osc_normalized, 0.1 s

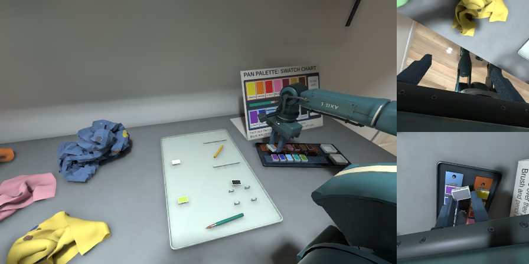R 384 -542 58, 0 0 -100, 99 -16 0, 29. L 283 210 283, 0 0 -100, 0 -100 0, 110. Base. Head -30 36. Camera 105 -44 479, 70 -40 -59, -50 -87 0

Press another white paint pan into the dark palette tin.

[-0.111, -0.135, -0.002, 0.002, -0.005, -0.119, 0.66, 0.000, 0.000, 0.000, 0.000, 0.000, 0.000, -1.00, 0.000, 0.000, 0.000, 0.000, 0.000]
